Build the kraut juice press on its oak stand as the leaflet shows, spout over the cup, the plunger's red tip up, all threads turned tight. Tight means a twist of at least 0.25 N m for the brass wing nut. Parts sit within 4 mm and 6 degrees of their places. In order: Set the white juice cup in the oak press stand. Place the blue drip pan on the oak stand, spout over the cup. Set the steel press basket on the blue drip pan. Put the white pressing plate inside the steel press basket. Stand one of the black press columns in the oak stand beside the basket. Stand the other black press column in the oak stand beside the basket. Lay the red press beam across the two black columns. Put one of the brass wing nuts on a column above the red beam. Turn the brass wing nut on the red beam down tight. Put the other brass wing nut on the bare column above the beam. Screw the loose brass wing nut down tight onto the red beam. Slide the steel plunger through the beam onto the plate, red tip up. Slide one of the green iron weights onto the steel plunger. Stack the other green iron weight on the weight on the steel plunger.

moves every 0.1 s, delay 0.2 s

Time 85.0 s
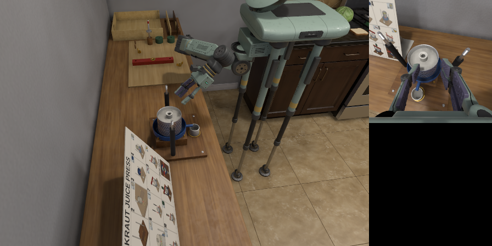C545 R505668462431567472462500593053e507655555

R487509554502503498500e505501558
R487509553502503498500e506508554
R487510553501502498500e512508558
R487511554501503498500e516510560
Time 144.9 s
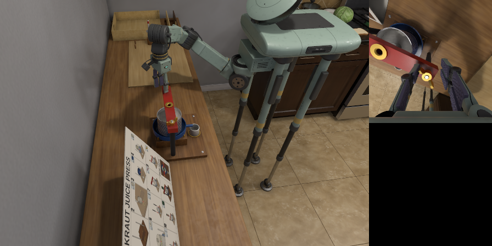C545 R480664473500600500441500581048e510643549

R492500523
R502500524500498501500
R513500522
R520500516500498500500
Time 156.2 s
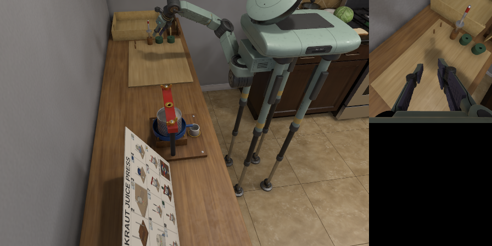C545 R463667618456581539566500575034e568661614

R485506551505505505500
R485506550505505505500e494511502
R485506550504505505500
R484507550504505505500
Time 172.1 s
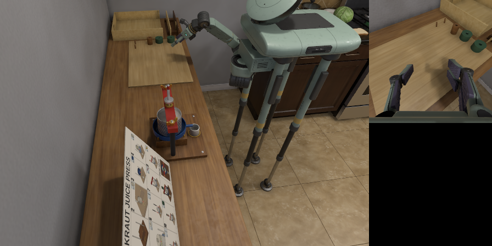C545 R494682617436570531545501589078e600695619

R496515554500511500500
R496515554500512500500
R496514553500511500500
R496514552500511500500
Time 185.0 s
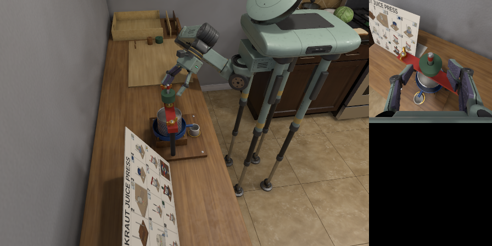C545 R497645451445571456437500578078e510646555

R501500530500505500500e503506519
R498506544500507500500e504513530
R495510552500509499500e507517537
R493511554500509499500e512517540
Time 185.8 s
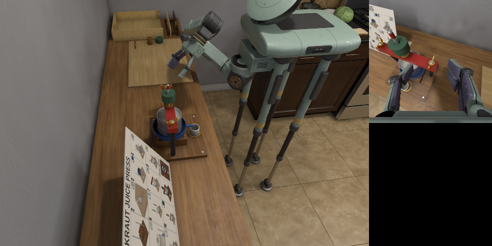C545 R498647483438570465451500587078e517653578

R492514554500509500500e541515543
R493513554501509500500e543516539
R493513555501510500500e545517535
R492513553500509500500e538522528
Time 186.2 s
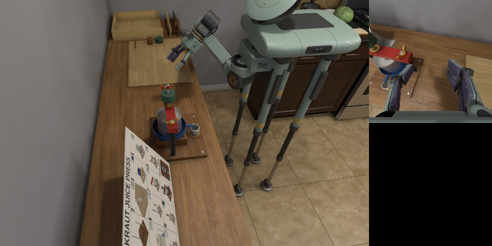C545 R494654510434570475465500594078e540661603

R492514552500509499500e541521526
R492515555500510499500e545518522
R493513554501510500500e538520517
R493513553501509500500
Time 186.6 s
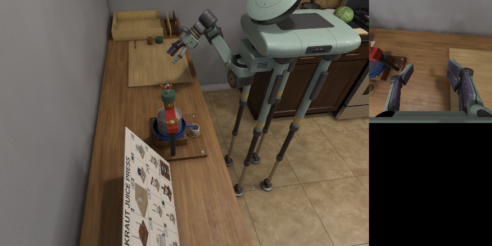C545 R492659531431571483477501597078e554668612

R492514553500509500500
R492514554500510500500
R492514553501510500500
R492515554501510500500
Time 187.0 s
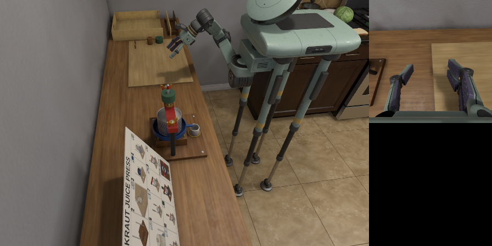C545 R489665555430571493491501600078e569679618

R492514554500509500500
R492513554500509500500
R492514553500510500500
R492514553501510500500
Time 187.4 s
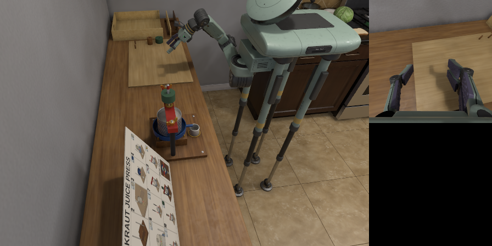C545 R485672581430571504506501600078e581691620

R492514553501509500500
R492514554500510500500
R492514554500510500500
R492514553501509500500
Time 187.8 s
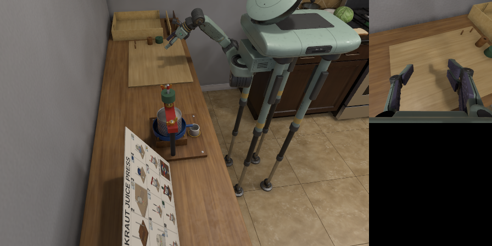C545 R482678601431571512518500598078e585696620

R491515554501509501500
R491514552500510501500e498509499
R491514552500510500500
R491514552501509500500
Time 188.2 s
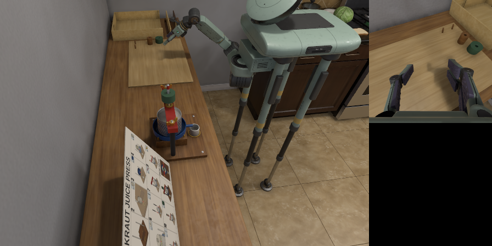C545 R479684625433571522531500595078e588700620

R491515552501509500500
R490514552501509501500
R489514552501509501500
R490515551501509501500
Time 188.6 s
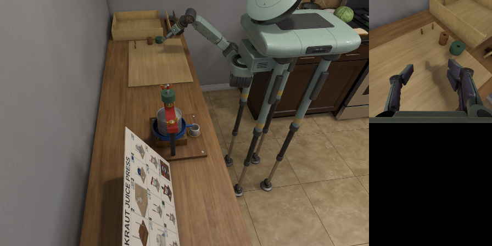C545 R476692652438571532546500589078e585702620

R490514545501508501500
R490513539500507500500
R491509526500505500500
R493506516501503501500
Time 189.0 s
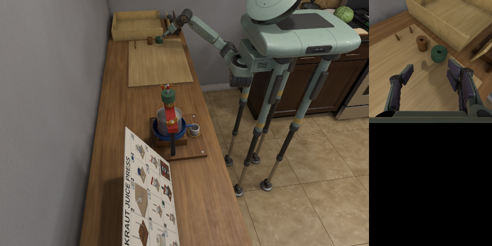C545 R473698671441571538555500584078e581702620

R494503507
R496502503
R497501501500501500500
hold
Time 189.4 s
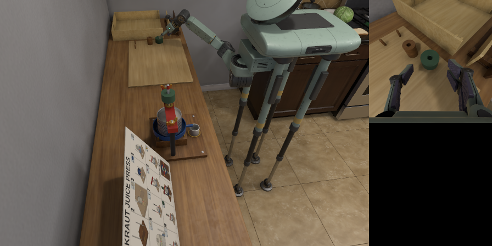C545 R470702679443571541559500581078e577701620

hold
hold
R494505502501499500500
R489510505
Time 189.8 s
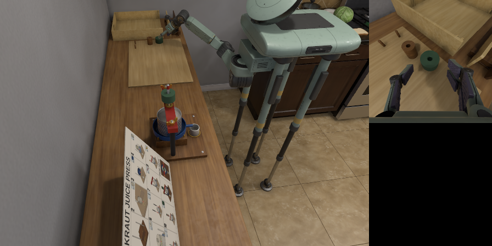C545 R469702680443571542559500580078e576701620

R487513507
R489513508
R489513508
R488514507
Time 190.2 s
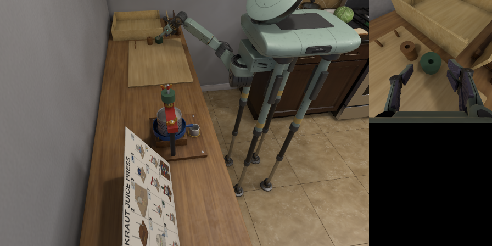C545 R465706682443571542559500581078e572702619

R491512506
R494508505
R497504503
hold
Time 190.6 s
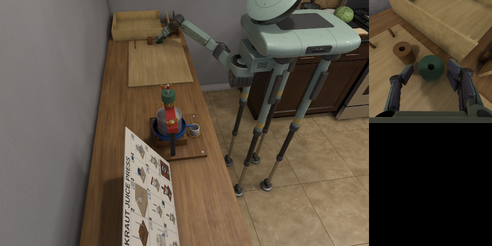C545 R461712685443571542559500581078e568703618

hold
R500500500500500500467
hold
hold
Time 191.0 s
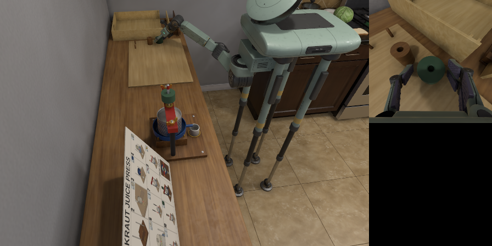C545 R460712686443571542559500581078e568703618

hold
hold
hold
hold
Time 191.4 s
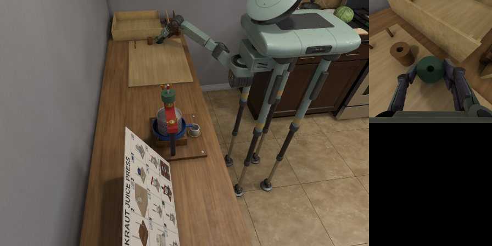C545 R460712686443571542559500581057e568703618

hold
hold
hold
R500489498
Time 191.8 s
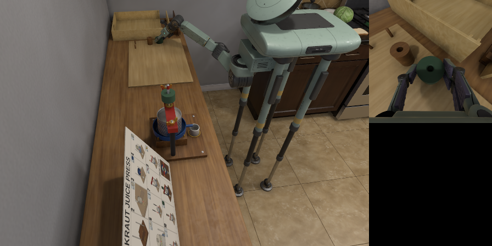C545 R460712686443571542559500581057e568703618

R501478494500499500500
R503466482501496501500
R506462469501494501500
R507465458500492500500
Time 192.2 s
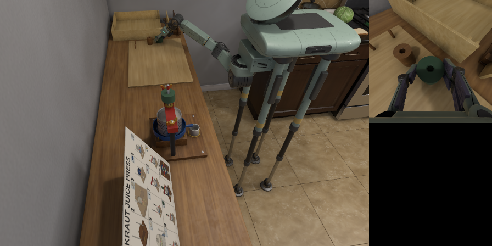C545 R460709685443571541558500581057e568701618

R507469453500491500500
R507472450500490500500
R507474450500490500500e508499501
R508475450499490501500
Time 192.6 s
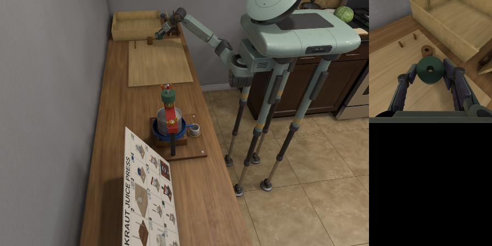C545 R463694665438571534547499588057e575697620

R507476449499490501500
R507477448500490500500
R508477447500489500500
R508478448500489500500
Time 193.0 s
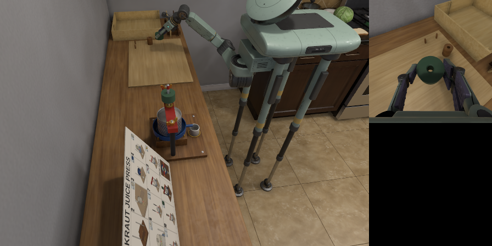C545 R465685646434571525536500593057e577697620

R508478449500490500500
R508478447500490500500
R508479447500490501500
R507479447499490501500
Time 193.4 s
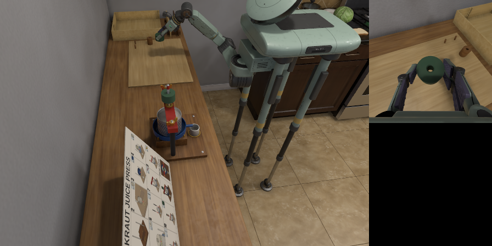C545 R469675621431571514519499598057e577692620

R507479447499490500500
R508479446500489500500
R508480448500490501500e483490497
R507480447499490501500e481488496
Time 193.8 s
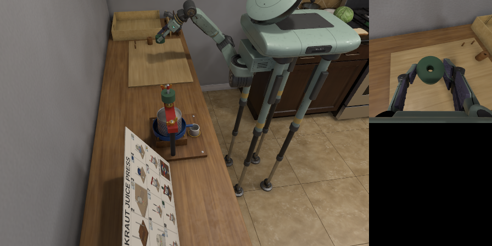C545 R471668600430571505506500600057e574688620

R507480446500489500500
R508480446500489500500
R508481447499490501500
R507481447499490501500
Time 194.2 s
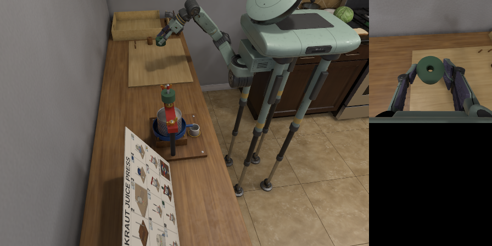C545 R474659575430571493489499599057e565680618

R507481448500490500500
R508481446500490500500
R508482447500490501500
R507482448499490501500
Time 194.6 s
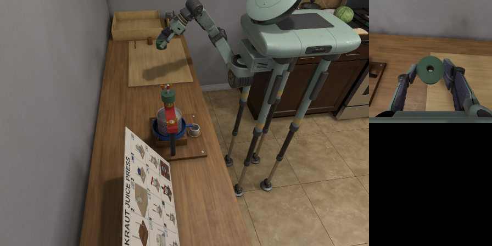C545 R477652551432571482474499597057e556670613

R508482447499490500500e473480482
R508482446500490500500
R508483447500490501500
R508483447499490501500
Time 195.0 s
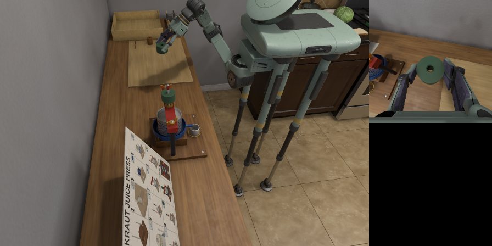C545 R480645528436571472460500592057e545660605

R508483447499490500500
R507484448500490500500
R508484447500489501500
R508485448499490501500e471489466
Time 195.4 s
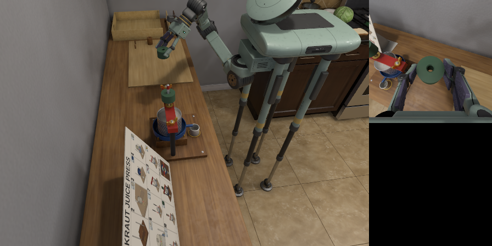C545 R483639507440571464448500586057e538652597

R508485448499490501500e466494461
R508486447499490501500e466496456
R509487446499490500500e470496454
R508489447499490500500e473498453
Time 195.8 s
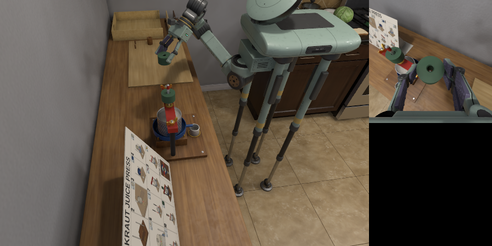C545 R486633484446571455436500577057e526645582

R508491447500490501500e476499451
R508495452500491501500e481502457
R507499459499492501500e482508461
R505504473499494500500e487510475
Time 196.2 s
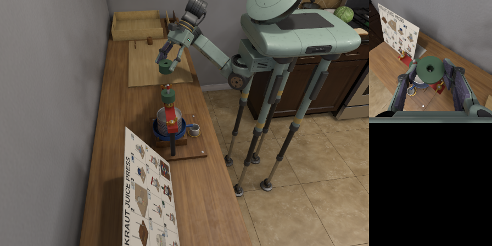C545 R489629460453571447425500566057e513644561

R502507487
R501506496
R501503499
R500501501
